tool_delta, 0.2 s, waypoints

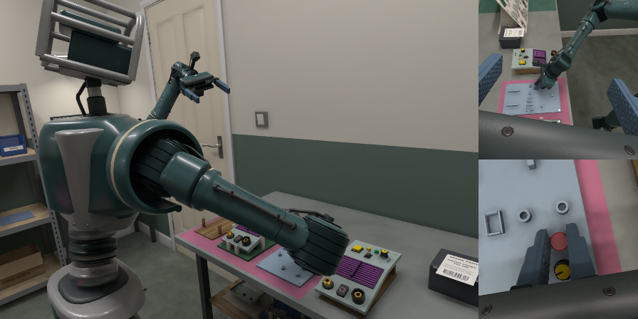R 188 528 839, 42 81 41, 70 0 -71, 18. L -90 6 1016, 58 43 -70, -81 19 -55, 110. Base. Camera 547, -2 22 97, 100 7 0

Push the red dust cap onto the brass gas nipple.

R500501500500500500482 L500500500 B500500500
